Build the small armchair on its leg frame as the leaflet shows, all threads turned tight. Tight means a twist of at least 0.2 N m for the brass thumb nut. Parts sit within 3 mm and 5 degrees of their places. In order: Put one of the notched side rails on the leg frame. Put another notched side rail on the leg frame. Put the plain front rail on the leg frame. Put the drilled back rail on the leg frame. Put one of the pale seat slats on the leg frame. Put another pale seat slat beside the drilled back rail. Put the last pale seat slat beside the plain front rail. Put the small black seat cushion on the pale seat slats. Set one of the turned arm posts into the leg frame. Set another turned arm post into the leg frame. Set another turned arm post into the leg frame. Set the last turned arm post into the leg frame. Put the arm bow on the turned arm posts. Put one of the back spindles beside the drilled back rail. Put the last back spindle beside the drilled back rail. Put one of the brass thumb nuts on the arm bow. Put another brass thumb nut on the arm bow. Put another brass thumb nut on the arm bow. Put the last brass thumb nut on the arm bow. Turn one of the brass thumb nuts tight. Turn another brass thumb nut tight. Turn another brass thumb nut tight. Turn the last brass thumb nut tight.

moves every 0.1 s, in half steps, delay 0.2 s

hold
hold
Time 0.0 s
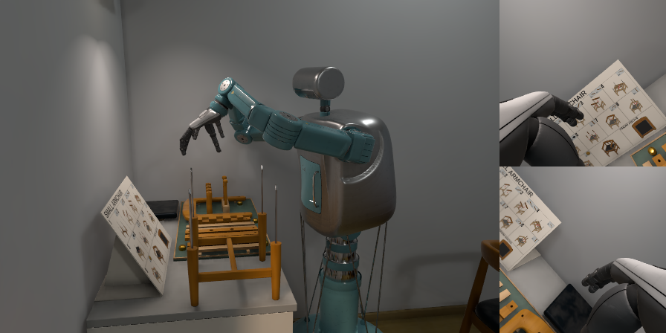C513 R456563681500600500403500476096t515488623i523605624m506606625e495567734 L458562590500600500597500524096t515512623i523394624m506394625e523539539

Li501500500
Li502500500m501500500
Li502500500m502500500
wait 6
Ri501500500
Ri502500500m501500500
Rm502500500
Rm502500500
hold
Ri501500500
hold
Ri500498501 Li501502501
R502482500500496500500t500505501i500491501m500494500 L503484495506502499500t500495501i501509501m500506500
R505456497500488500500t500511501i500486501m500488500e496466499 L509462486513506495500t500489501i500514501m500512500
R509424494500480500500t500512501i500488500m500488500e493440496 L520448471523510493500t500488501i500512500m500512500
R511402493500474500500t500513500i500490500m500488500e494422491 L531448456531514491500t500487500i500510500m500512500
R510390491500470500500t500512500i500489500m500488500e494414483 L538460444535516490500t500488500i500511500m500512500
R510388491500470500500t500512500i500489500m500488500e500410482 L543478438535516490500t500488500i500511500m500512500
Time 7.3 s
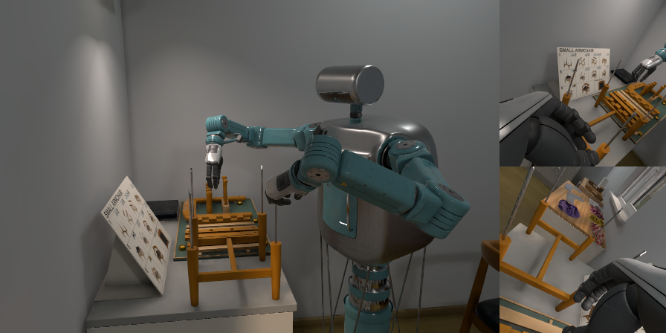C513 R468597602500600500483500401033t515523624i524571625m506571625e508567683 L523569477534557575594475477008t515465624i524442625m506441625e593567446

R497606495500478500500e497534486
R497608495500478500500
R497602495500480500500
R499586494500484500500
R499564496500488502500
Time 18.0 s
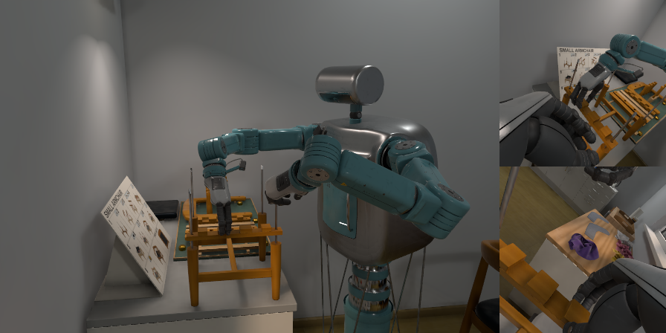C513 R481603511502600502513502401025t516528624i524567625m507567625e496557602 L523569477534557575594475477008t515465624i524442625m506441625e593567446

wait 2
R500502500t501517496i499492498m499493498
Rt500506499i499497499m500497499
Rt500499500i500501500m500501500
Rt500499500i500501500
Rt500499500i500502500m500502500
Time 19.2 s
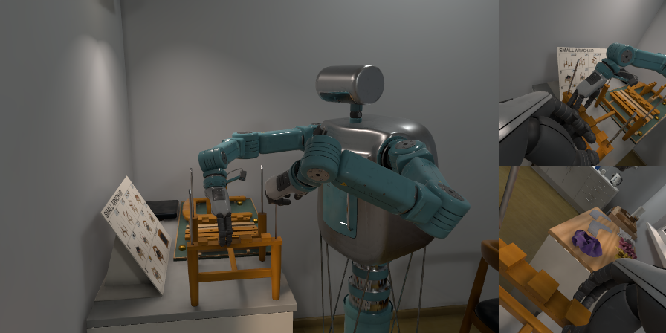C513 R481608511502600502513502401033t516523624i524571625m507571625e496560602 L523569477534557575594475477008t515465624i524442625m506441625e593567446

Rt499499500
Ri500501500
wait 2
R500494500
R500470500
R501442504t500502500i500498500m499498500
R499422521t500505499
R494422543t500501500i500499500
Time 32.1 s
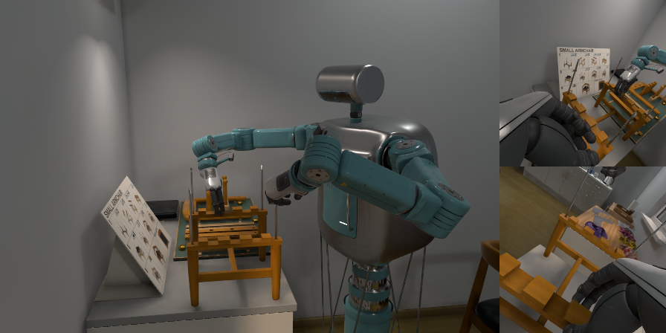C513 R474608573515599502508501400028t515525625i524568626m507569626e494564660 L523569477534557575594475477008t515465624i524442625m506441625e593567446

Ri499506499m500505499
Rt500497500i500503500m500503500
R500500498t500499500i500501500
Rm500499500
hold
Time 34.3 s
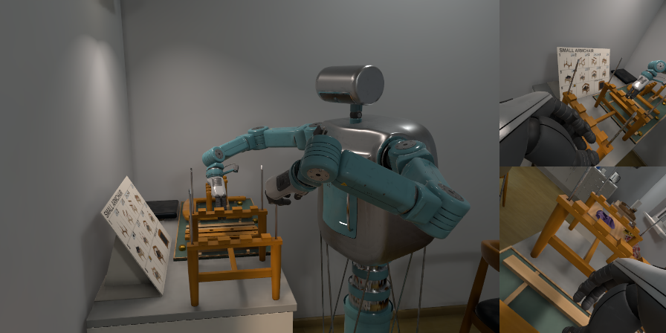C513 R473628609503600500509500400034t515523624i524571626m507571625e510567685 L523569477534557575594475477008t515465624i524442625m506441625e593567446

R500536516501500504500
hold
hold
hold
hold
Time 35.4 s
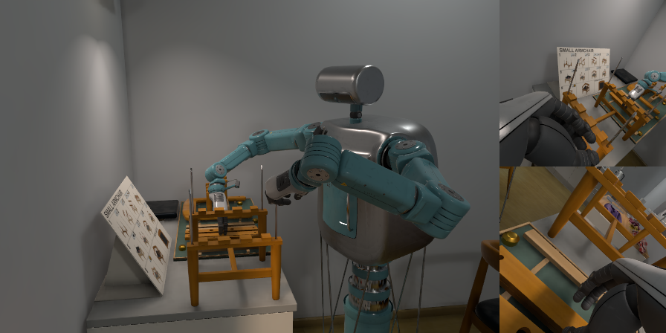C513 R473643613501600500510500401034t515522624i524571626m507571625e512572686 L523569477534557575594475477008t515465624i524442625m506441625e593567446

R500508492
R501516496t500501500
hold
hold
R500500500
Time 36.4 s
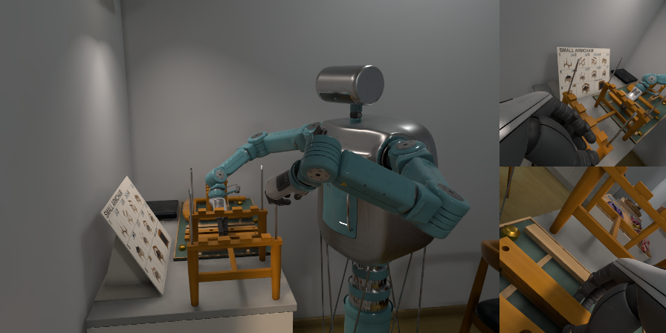C513 R473647611501600500511500401028t515524625i524567626m507567626e511574685 L523569477534557575594475477008t515465624i524442625m506441625e593567446

Rt502520495i499492497m499493497
Rt502525492i498489496m499490496
Rt502523493
Rt502523493i498488497m500490496
hold
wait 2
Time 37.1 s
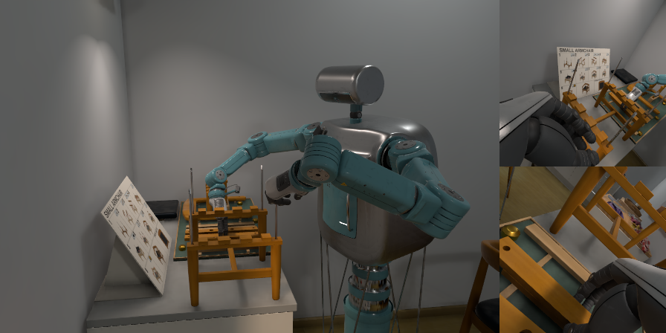C513 R473647611501600500511500401025t515527624i523566625m506566625e511574685 L523569477534557575594475477008t515465624i524442625m506441625e593567446

R500472500
R500442500
R500414500500502500500e508464515
R501398498500504500500
R503388495500508500500
R505388495500514500500
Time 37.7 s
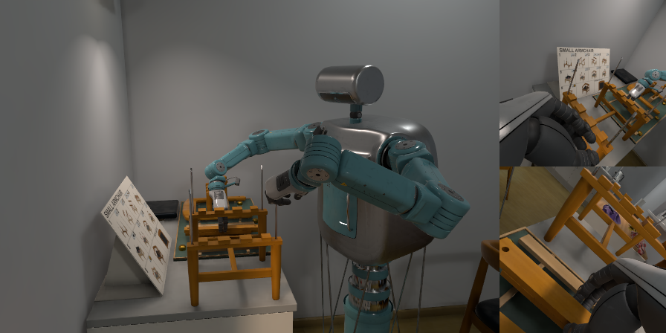C513 R473636611500600500510500400025t515527624i523566626m507566625e512570687 L523569477534557575594475477008t515465624i524442625m506441625e593567446

R504390491500522500500
R505390488500528500500
R509390486500532500500
R509390486500534498500
R509390486500534498500e498470500
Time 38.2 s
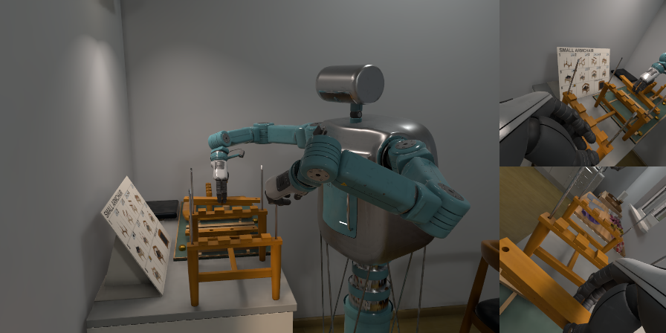C513 R474607610500600500494500400025t515527624i523566626m507566625e515561690 L523569477534557575594475477008t515465624i524442625m506441625e593567446

R509392486500534500500e492468494
R510392483500536500500e487466487
R512392481498538499500e480464478
R515400476498538499500e475458473
R519412467500538500500
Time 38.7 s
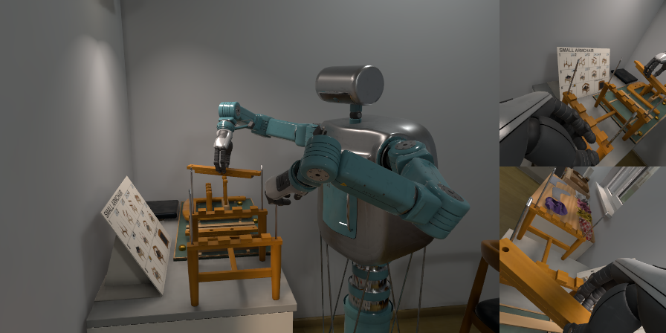C513 R477579606500600500464500407025t515527624i523566626m507566625e514554689 L523569477534557575594475477008t515465624i524442625m506441625e593567446

R525428457500538500500
R531442448500538500500
R537458440500538500500
R543474430500538500500
R547492421500538498500e471444421
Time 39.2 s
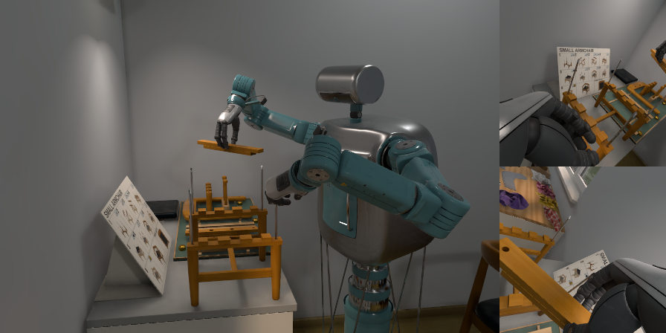C513 R482557596500600500434500424025t515527624i523566626m507566625e507542679 L523569477534557575594475477008t515465624i524442625m506441625e593567446

R552506414500538498500e474442407
R555516409498538500500e477446394
R556524409498536500500e483452385
R556528409498534500500e493454376
R555528409500534500500e508454367
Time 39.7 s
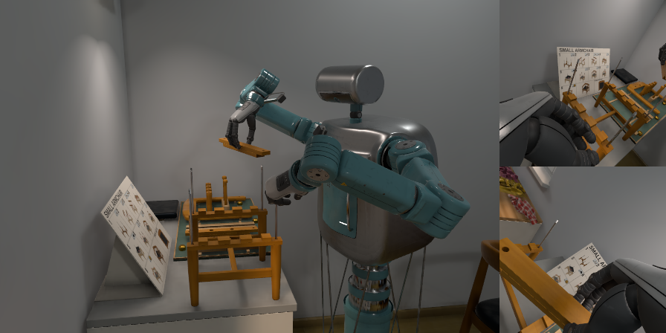C513 R495556576500600500413500451025t515527624i523566626m507566625e500528656 L523569477534557575594475477008t515465624i524442625m506441625e593567446

R556528407500536500500e527446370
R553530411498534499500e537454378
R540532433498526500500
R525532459498516500500
R512522483
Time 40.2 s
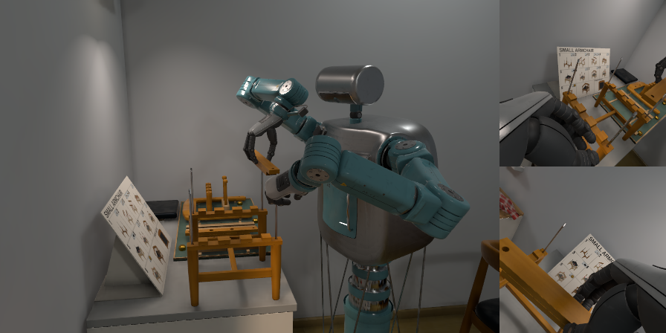C513 R509563552500600500402500480025t515527624i523566626m507566625e503515623 L523569477534557575594475477008t515465624i524442625m506441625e593567446

hold
R500500500
hold
hold
R500502498500500498500t501522493
R501506498498500499500
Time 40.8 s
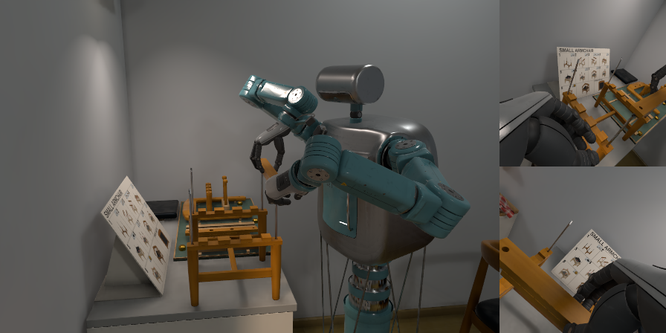C513 R513568546500600499401499488025t515527624i523566626m507566625e505515615 L523569477534557575594475477008t515465624i524442625m506441625e593567446

R502508500498500499500
R500510500
R500512500
R500514500
R500510500
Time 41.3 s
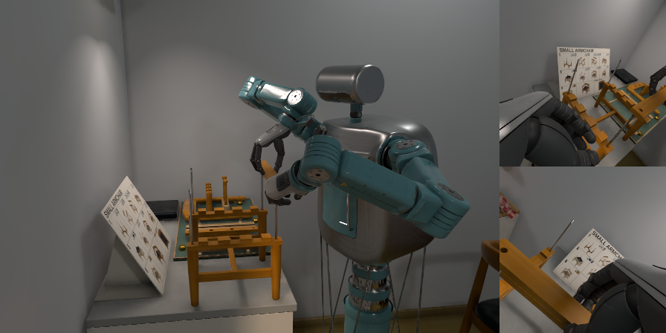C513 R513570546501600498401500488025t515527624i523566626m507566625e504516615 L523569477534557575594475477008t515465624i524442625m506441625e593567446

hold
hold
hold
R500498502500502500500
R500496502502504500500
hold
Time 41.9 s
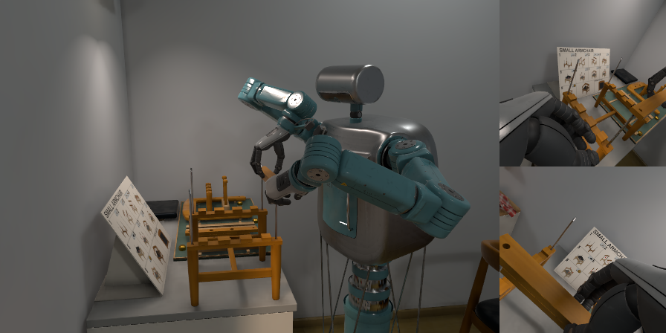C513 R513572546501600498401500488025t514527624i523566626m507566625e504517615 L523569477534557575594475477008t515465624i524442625m506441625e593567446

R500500500
R500506500
R500508500
R500506500
hold
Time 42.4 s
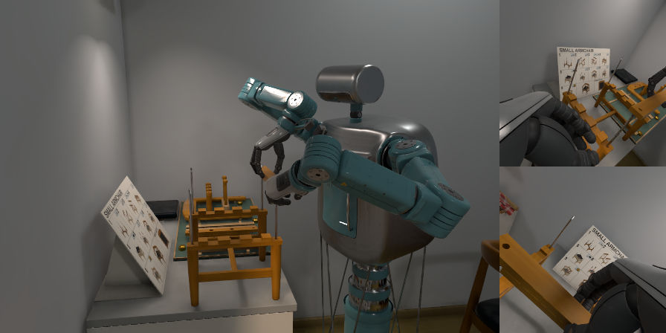C513 R513572546501600499401501489025t514527624i523566626m507566625e504517614 L523569477534557575594475477008t515465624i524442625m506441625e593567446

hold
hold
R500522500
R500546500
R500560498
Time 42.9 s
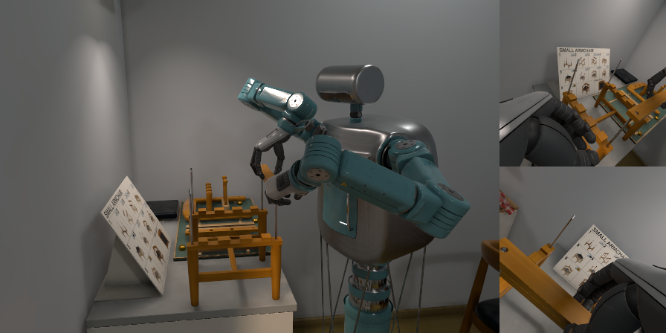C513 R513573546501600499401501489025t514527624i523566626m507566625e504517614 L523569477534557575594475477008t515465624i524442625m506441625e593567446

R502566500
R502566500e495522481
R502566500502500501500e495524479
R501566498e491530480
R500566498t503522493i499487496e491534480
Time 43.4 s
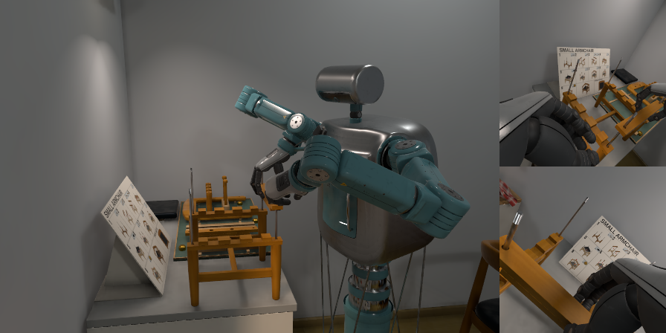C513 R513589546501600499401501489025t514527624i523566626m507566625e501524610 L523569477534557575594475477008t515465624i524442625m506441625e593567446

R500562500e493532481
R502556500e492530485
R502544500e497522486
R500534500
R500518500
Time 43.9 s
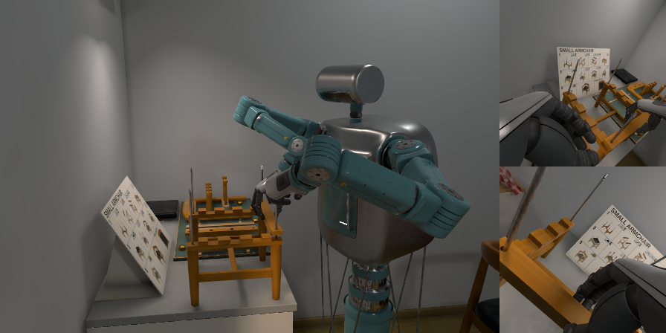C513 R513605546500600500401500490025t515527624i524566626m507566625e499532605 L523569477534557575594475477008t515465624i524442625m506441625e593567446

R502512500502500500500
hold
hold
hold
R500504500
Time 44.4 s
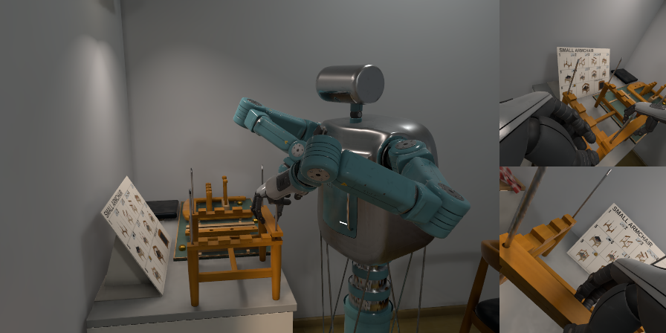C513 R513607545500600500401500490024t515526624i524565625m507566624e499533604 L523569477534557575594475477008t515465624i524442625m506441625e593567446

R500498500500500500500
R500492500
R500486498
hold
R500492500
hold
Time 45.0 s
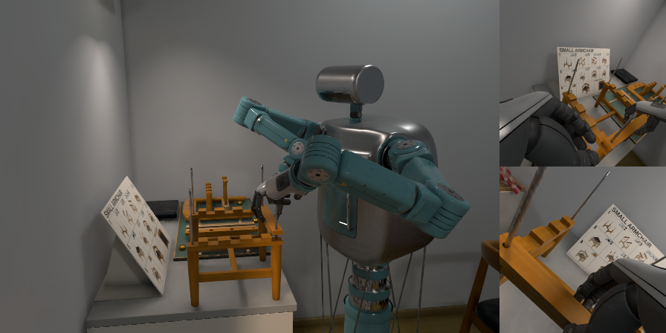C513 R513605545500600500401500490025t515526624i524565625m507566625e499533604 L523569477534557575594475477008t515465624i524442625m506441625e593567446

R500498500
hold
R500500500502500500500
R500498500510500500500
R500498502512500499500t503523492m499491497
hold
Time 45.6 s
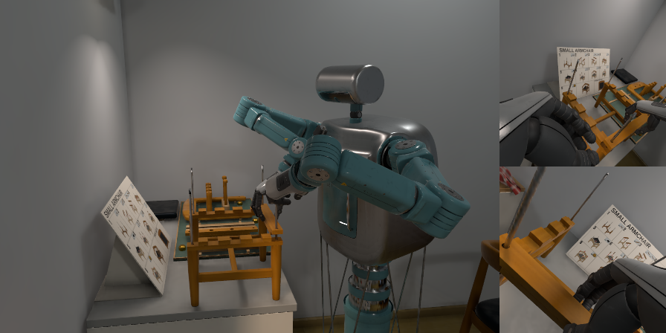C513 R513605545500600500401500490025t515526624i524565625m507566625e500532604 L523569477534557575594475477008t515465624i524442625m506441625e593567446

R500502500
R500510500
R500516500
R500518500
R500514500
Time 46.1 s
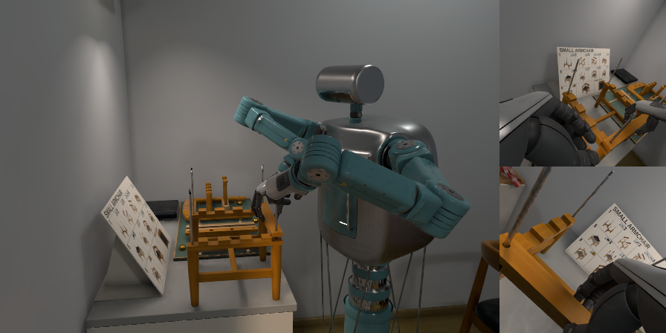C513 R513606546500600506401501490024t515527624i524566625m506566625e500532603 L523569477534557575594475477008t515465624i524442625m506441625e593567446

hold
hold
hold
Rt502512497i499494498m500495498
Rt500501500i500499500m500499500
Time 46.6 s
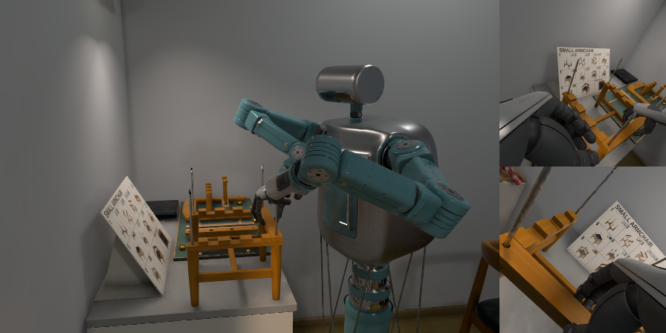C513 R513608546500600506401501490024t515527624i524566625m506566625e500534602 L523569477534557575594475477008t515465624i524442625m506441625e593567446

Rt500499500i500501500m500501500
Rt500499500i500502500m500502500
Rt500499500i500502500m500502500
Rt500498500i500503500m500503500
Rt500496500i500505500m500504500
hold
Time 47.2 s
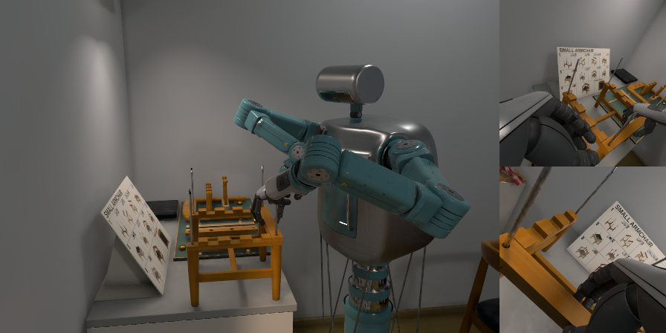C513 R513608546500600506401501490030t515524624i524568626m506569625e500534602 L523569477534557575594475477008t515465624i524442625m506441625e593567446

Rt500498500
Ri499501500m500501500
hold
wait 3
R500486500
R500460500
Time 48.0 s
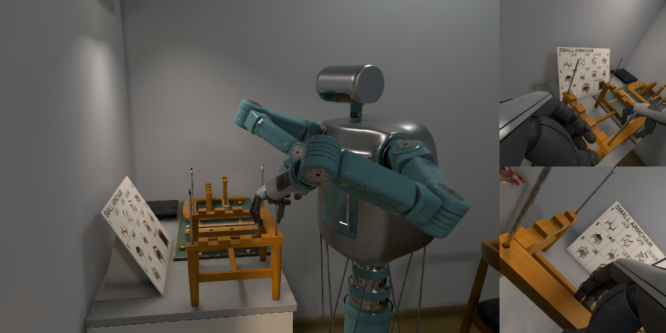C513 R513608546500600506401501490038t515520624i524573626m506573625e500534602 L523569477534557575594475477008t515465624i524442625m506441625e593567446

R500430502
R500406502e514446525
R497392505500502500500
R493390512500504500500
R484396528500510500500t500502500i500498500m500499500e522438548
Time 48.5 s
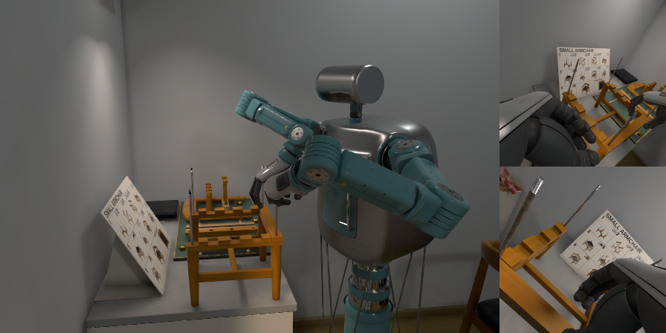C513 R513592546500600505401500490038t515520624i523573626m506573625e501527606 L523569477534557575594475477008t515465624i524442625m506441625e593567446

R475408549500518500500t501509499i500495499m500496499e525434562
R466422566500526500500t500502500i500498500m500499500e527440572
R457442580500530500500t501509498i500495499m500495499e523454579
R451464590500534502500t500497501i500501501m500501501e511474580
R450482594500538502500i500502500e504490577
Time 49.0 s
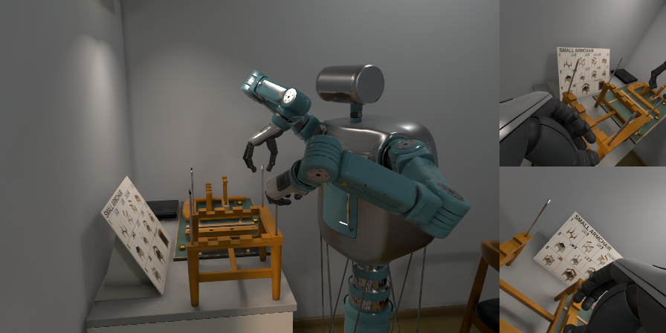C513 R507568557501600505400500505030t515525624i524570625m506570625e507511620 L523569477534557575594475477008t515465624i524442625m506441625e593567446

R452502593500538502500e511490571
R455518587500538500500i500501500e508496562
R457534580500538502500e498508552
R462548575500538502500
R465562568500538502500
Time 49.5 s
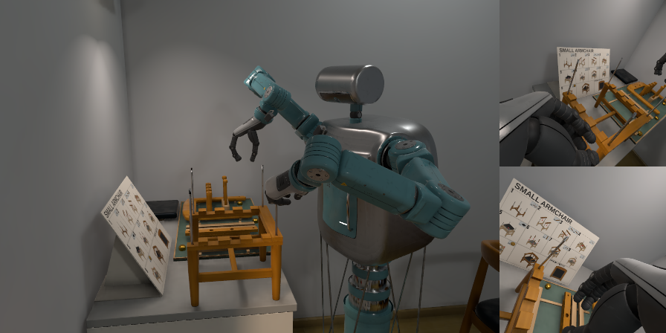C513 R494567581501600504407500538033t515523625i524571625m506571626e509507640 L523569477534557575594475477008t515465624i524442625m506441625e593567446

R467574561500538500500
R471584558500538502500
R472592554499538502500
R473596552499538502500
R475596549498538500500
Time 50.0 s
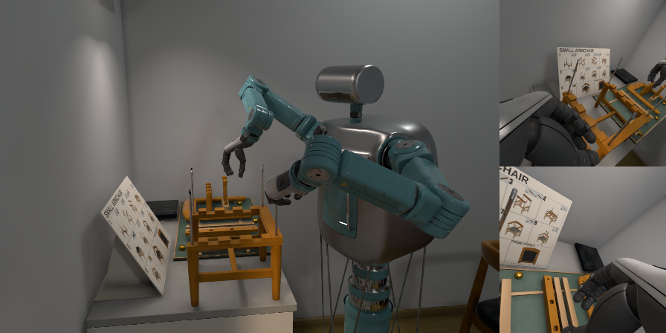C513 R486586598501600503426499567034t515523625i524571626m506571626e504516648 L523569477534557575594475477008t515465624i524442625m506441625e593567446

R475596549500538500500
R475596549500538502500
R475596549499538502500
R475596549499536502500
R475596549499536502500e484576520
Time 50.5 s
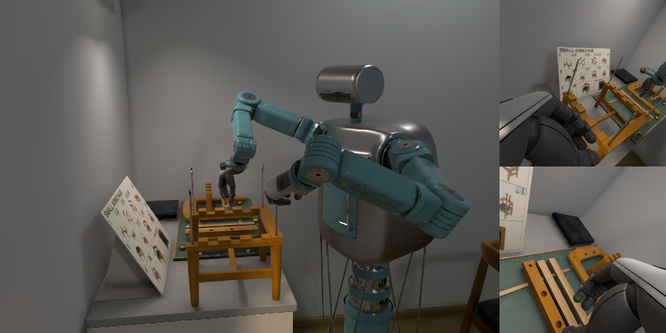C513 R479611611501600501453499588034t515523625i524571626m506571626e497530651 L523569477534557575594475477008t515465624i524442625m506441625e593567446

R475596549499536502500e488588527
R478588544500532500500e493580524
R482570537500526502500e497558515
R489546523499516502500e500540510
R494520510
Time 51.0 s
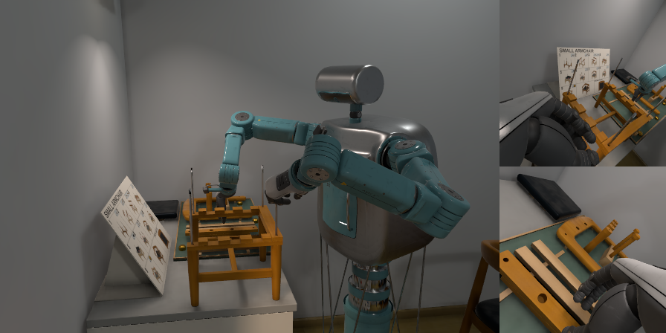C513 R472635623501600500483500599034t515523625i524571626m506571626e493550657 L523569477534557575594475477008t515465624i524442625m506441625e593567446

R497502503500502500500
hold
hold
hold
hold
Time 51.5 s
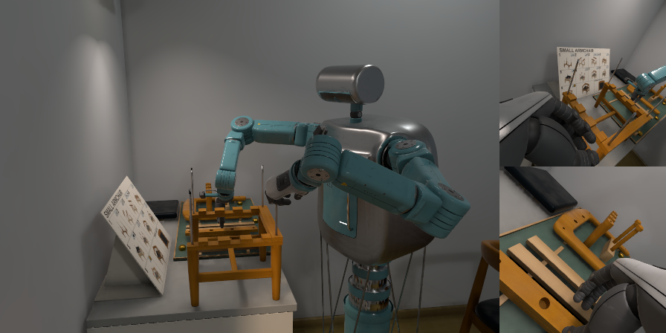C513 R471640626500600500489500599034t515523625i524571626m506571626e493555658 L523569477534557575594475477008t515465624i524442625m506441625e593567446

R501516498
R501530498
R501536498e496528493
R500532500e500534502
R500520500
hold
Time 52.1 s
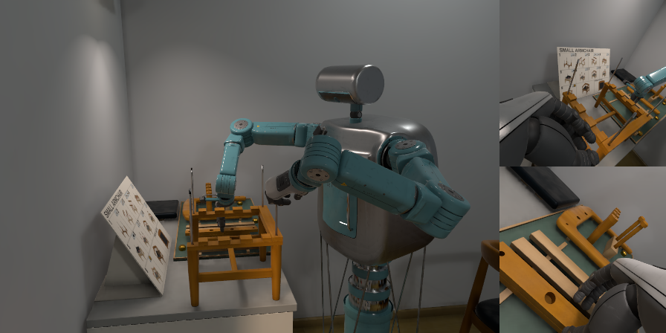C513 R471644625500600500489500599034t515523625i524571626m506571626e493558657 L523569477534557575594475477008t515465624i524442625m506441625e593567446

hold
Rt500504500i500497500m500497500
Rt500506500i500494500m500494500
Rt500506500
Rt500501500i500499500m500499500
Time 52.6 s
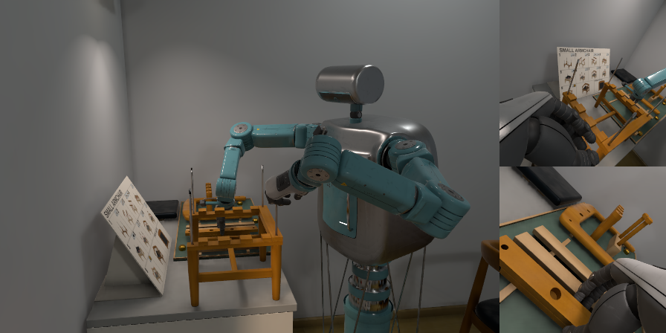C513 R471647625500600500488500599030t515524625i524569626m506570626e493561657 L523569477534557575594475477008t515465624i524442625m506441625e593567446

Rt500510497i500496498m500496498
R500502500t501519494i499492497m499492496
Rt502525491i499488496m499489495
Rt502523492
Rm500489496
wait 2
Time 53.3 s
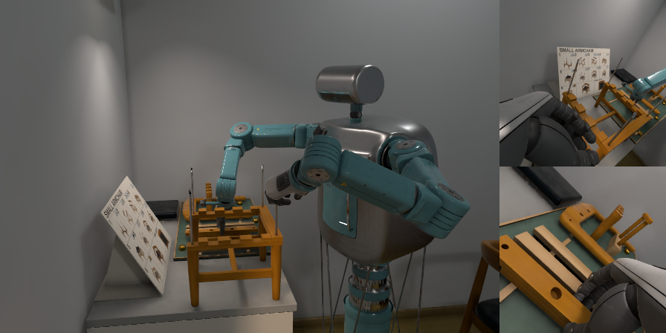C513 R471647625500600500488500599025t515528624i524567625m506567625e493561657 L523569477534557575594475477008t515465624i524442625m506441625e593567446

R500472500
R500442500
R500412498500498502500
R501398496500496500500
R498390490500490500500e512442518
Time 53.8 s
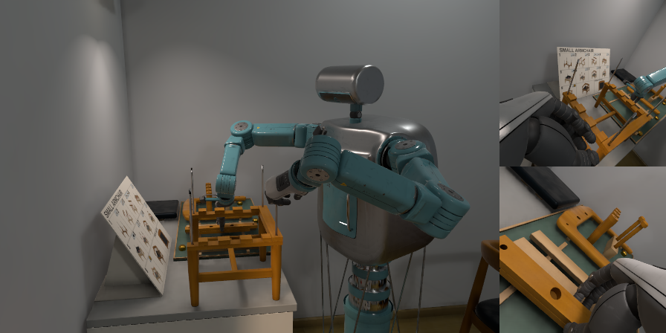C513 R471641625500600500488500599025t515528624i524567625m507567625e493558659 L523569477534557575594475477008t515465624i524442625m506441625e593567446

R496390484500484500500
R496392476500478500500
R497394470500472500500e511432493 Le500500498
R494394466502468500500e516414482
R494394465502466500500e521418483
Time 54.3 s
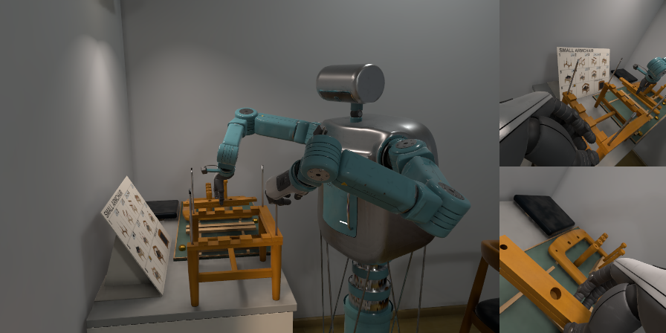C513 R471614622499600499477500597024t515528624i524567625m507567625e496545663 L523569477534557575594475477008t515465624i524442625m506441625e593567446

R494394465500464500500e525426486
R494396465500464500500e528432487
R493396463500464500500t503523493i498488497e528440489
R493396461500464500500
R492402457500464500500
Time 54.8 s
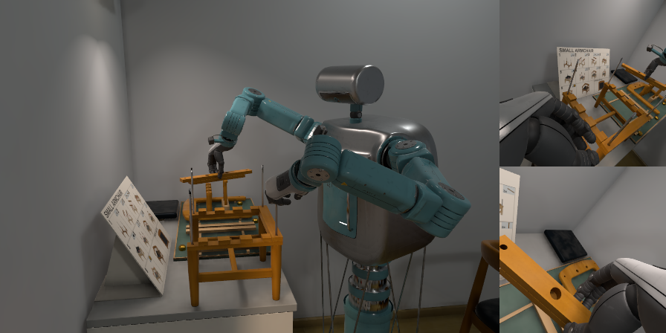C513 R469586613499600500448500586024t515528624i524567625m507567625e502525659 L523569477534557575594475477008t515465624i524442625m506441625e593567446

R492410450500464500500
R491422443500462500500
R489436435500462500500
R486454425500462500500e502478456
R485468417500462500500
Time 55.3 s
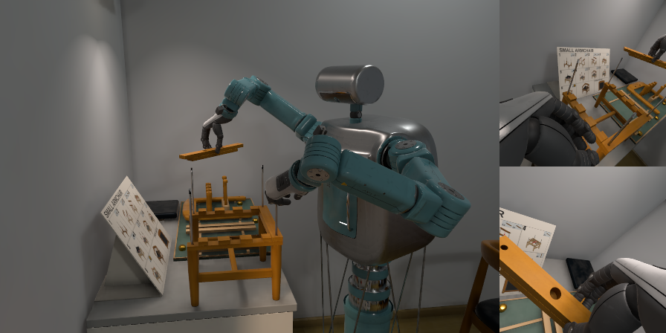C513 R467561600500600500423500564025t516528624i524567625m507567625e506515655 L523569477534557575594475477008t515465624i524442625m506441625e593567446

R483484411500462500500
R484500405500462500500
R482516399498462500500
R481524395498462500500e486514433
R481528394498464500500e483524430
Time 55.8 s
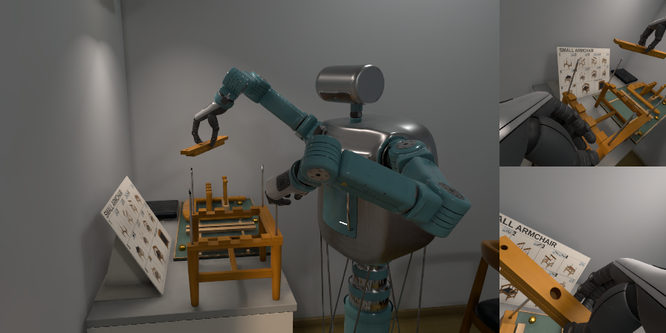C513 R464554579500600501406500534025t516528624i524567625m507567625e505512641 L523569477534557575594475477008t515465624i524442625m506441625e593567446

R481530394499466502500
R481532395498466500500
R481532402500466500500
R486534423498474500500
R490534451499484502500
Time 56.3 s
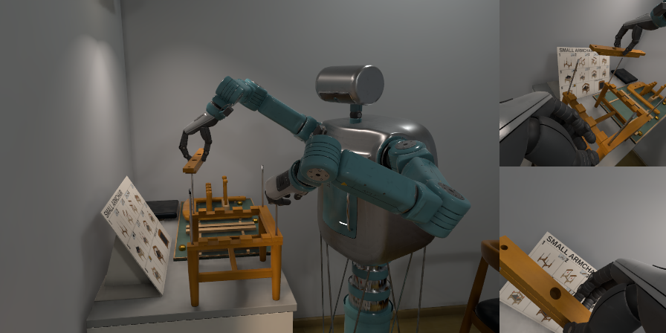C513 R459561551500600501400500502025t516528624i524567625m507567625e501519622 L523569477534557575594475477008t515465624i524442625m506441625e593567446

R495524479
hold
hold
hold
R499502502498500499500
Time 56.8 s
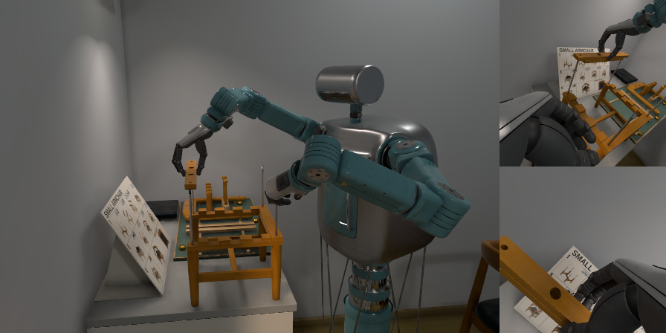C513 R457568539500600501401500489025t516528624i524567625m507567625e500524613 L523569477534557575594475477008t515465624i524442625m506441625e593567446

R499506502497500497500
R499510502497500497500
R500512500
R500512500
R500514502
